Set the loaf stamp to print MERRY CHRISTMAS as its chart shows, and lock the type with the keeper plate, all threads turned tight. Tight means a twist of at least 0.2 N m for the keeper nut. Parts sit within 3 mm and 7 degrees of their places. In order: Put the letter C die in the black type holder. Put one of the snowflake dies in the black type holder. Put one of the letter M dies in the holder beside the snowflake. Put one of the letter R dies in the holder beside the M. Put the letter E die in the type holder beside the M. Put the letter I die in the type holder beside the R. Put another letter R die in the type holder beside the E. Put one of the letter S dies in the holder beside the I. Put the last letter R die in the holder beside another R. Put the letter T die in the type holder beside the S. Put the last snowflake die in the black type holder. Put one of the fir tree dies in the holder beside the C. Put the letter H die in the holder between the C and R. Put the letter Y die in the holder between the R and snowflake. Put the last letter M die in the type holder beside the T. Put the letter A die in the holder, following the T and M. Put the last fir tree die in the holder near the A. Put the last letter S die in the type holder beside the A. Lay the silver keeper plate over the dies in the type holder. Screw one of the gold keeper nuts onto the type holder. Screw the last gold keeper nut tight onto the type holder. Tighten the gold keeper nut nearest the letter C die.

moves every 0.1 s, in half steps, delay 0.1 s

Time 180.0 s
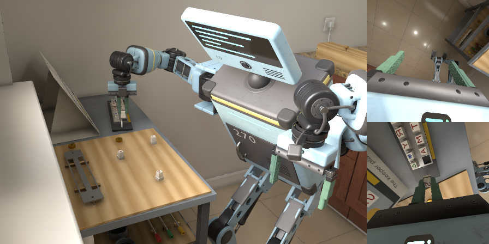C525 R444655602500600500598500520015e499612658 L566616418499600500433499574110e643566426

R498528527
R498528508501498502500
R500520500
R500512500
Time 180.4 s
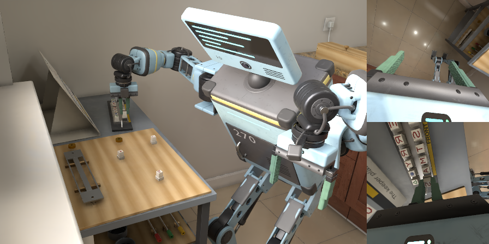C525 R444660607500600500597500525015e502612659 L566616418499600500433499574110e643566426

hold
hold
hold
R502500499
R502504499
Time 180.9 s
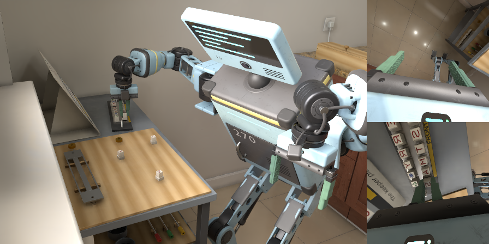C525 R444661608500600500597500525015e502612659 L566616418499600500433499574110e643566426

R503508501
R501510502
R500510500
R500512500
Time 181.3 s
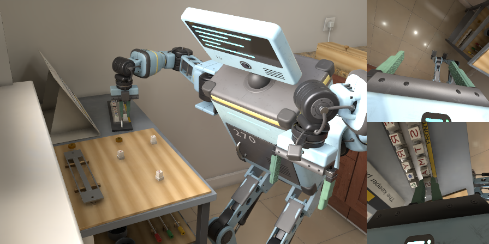C525 R445663608499600500597500525015e502612659 L566616418499600500433499574110e643566426

R500510500
hold
hold
hold
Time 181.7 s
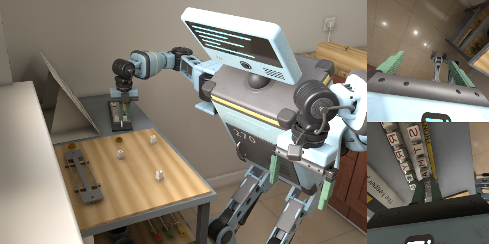C525 R445664608500600500597500525015e503612659 L566616418499600500433499574110e643566426

R500500500500500500510
R500500500500500500509
hold
hold
R500496500
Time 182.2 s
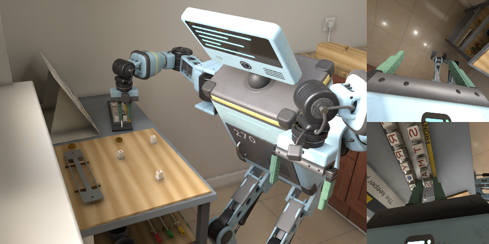C525 R445664608500600500597500525024e503612659 L566616418499600500433499574110e643566426

R500488500e496506498
R500476496e494510499
R499462487
R494462468500498500540
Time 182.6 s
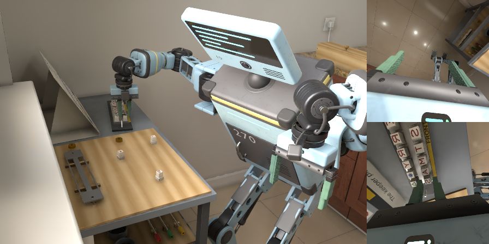C525 R444659606499600500597501525024e501613659 L566616418499600500433499574110e643566426

R489478438500496500540
R483492406500496500540
R480498385500494500539
R479498374499492498500
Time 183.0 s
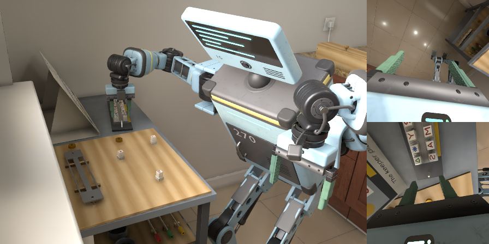C525 R441656588499600500596501528068e486612650 L566616418499600500433500574110e643566426

R480500371499492498500
R477500370500492500500
R477500370500492500500
R477500370498494501500
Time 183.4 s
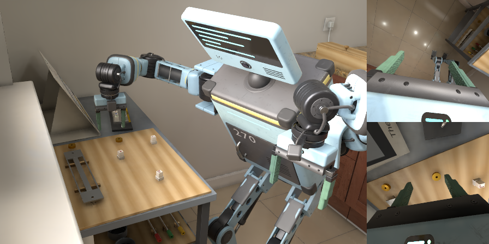C525 R437656559500600501594500534078e464615630 L566616418499600500433500574110e643566426

R479500374498494501500e434504392
R479500374500492500500e443498384
R478496372500492500500e454498382
R478500372498492501500
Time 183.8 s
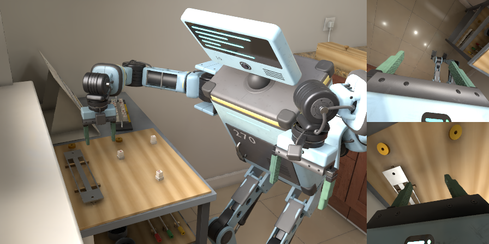C525 R432656531501600501592499539078e452615604 L566616418499600500433500574110e643566426

R478502372498492501500
R478502379498492501500
R481506391498494501500
R485508417498496501500
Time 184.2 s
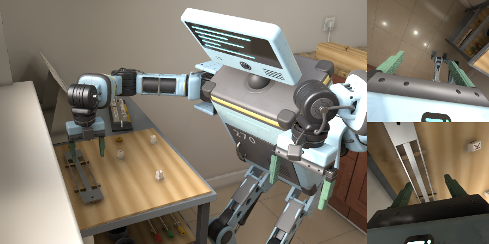C525 R428657505501600500590499544078e448615578 L566616418499600500433500574110e643566426

R489506453
R493502481499498503500
hold
hold
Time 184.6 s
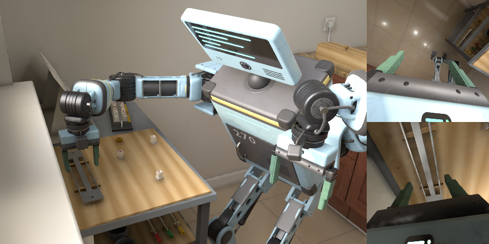C525 R427657498500600500589500545078e449615571 L566616418499600500433500574110e643566426

hold
hold
hold
R495506510
R491514523
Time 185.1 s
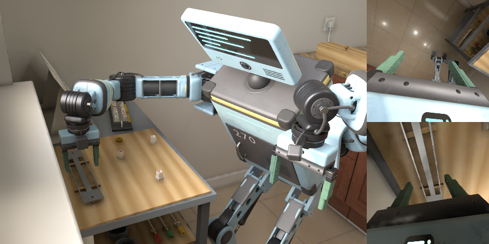C525 R426658499499600500589500545078e449615572 L566616418499600500433499574110e643566426

R489524528
R488530526
R493534519
R495532510
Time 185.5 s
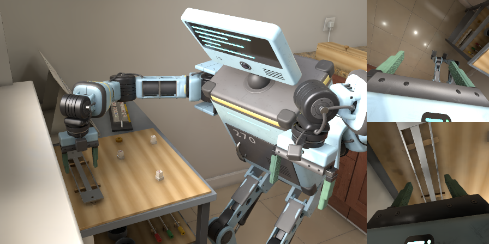C525 R424664504500600500589500545078e448618577 L566616418499600500433499574110e643566426

R498526504
R498516501
R500508500
hold
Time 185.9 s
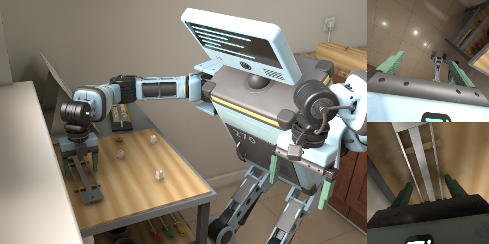C525 R424668505500600500589500545078e448620578 L566616418499600500433499574110e643566426

hold
R500500500500500500460
R500500500500500500460
R500500500500500500460
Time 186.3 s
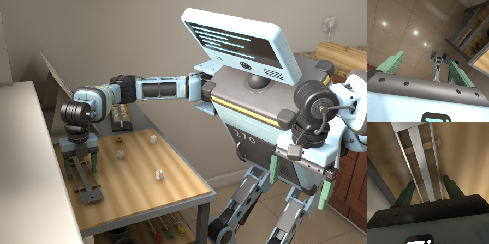C525 R424668505500600500589500545059e448620578 L566616418499600500433499574110e643566426

R500500500500500500460
R500498500500500500490
R500490500500500500490
R500478500500500500490
R500458500
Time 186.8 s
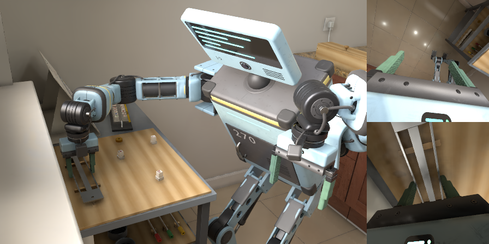C525 R424667505500600500589500545059e448619578 L566616418499600500433499574110e643566426

R501444502
R506454510
R515476524500502500500
R527490549e501494554
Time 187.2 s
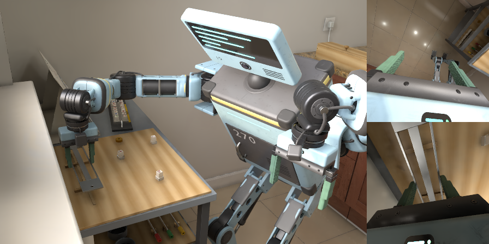C525 R425657506499600500589501545059e448616580 L566616418499600500433499574110e643566426

R539496573500504500500e504496578
R544498588499506498500e511500597
R544502595501506497500
R540500600502504499500
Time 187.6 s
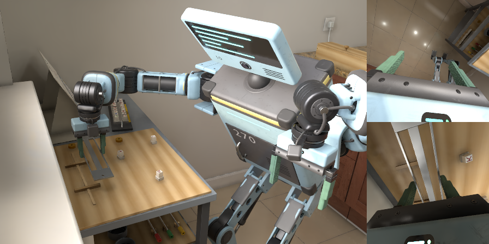C525 R433657523499600499591501542059e451616600 L566616418499600500433499574110e643566426

R539500603502504499500
R535500604502506499500
R528500605502506499500
R522500607500506500500
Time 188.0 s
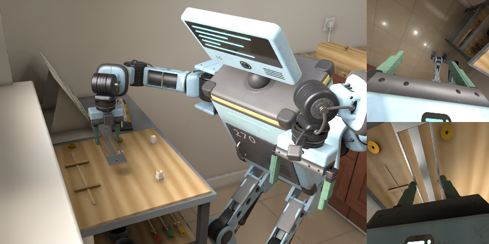C525 R441657545499600500592500538059e459615622 L566616418499600500433499574110e643566426

R521500608499504498500
R516500608501504497500
R509500608502506499500
R505500608500506500500
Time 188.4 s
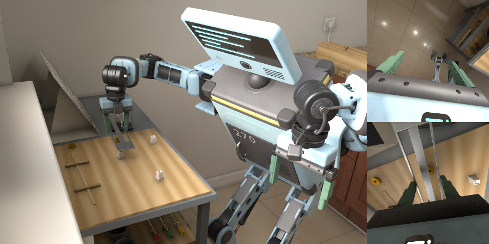C525 R444657568500600500594500535059e475613642 L566616418499600500433499574110e643566426

R501498606500506500500e581494565
R495498608e575502552
R490500608503506501500
R486500608503506501500
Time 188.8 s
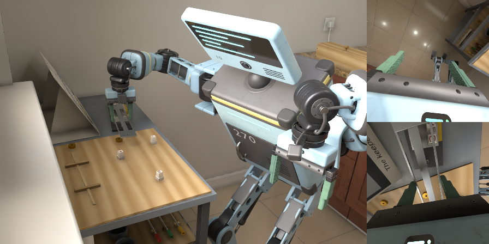C525 R444657592500600500595500532059e492612654 L566616418499600500433499574110e643566426

R482498606500506500500
R478498604500506500500e549502521
R476500600e537502514
R475502591500504500500e524500508
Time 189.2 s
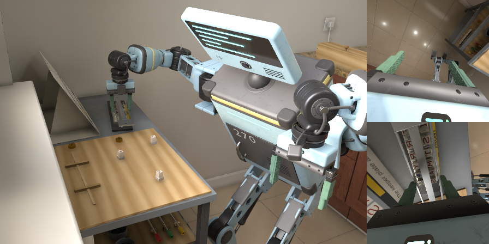C525 R439657615500600500596500527059e503612659 L566616418499600500433499574110e643566426

R475506577501506502500e515500505
R483512548
R492516524
R495514508
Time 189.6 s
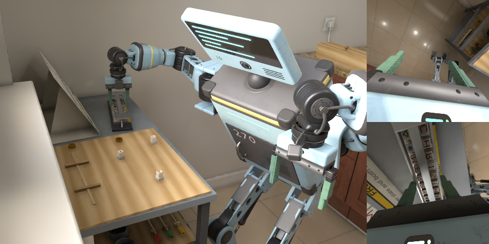C525 R435659629500600500597500525059e506612660 L566616418499600500433499574110e643566426

R498510501
hold
hold
hold
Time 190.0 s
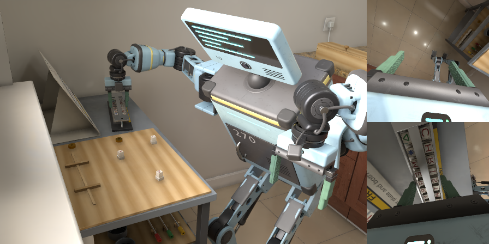C525 R434661630499600500597500525059e506612660 L566616418499600500433499574110e643566426

hold
R500500500
R500502500
R500506500
R500510500
R500512500
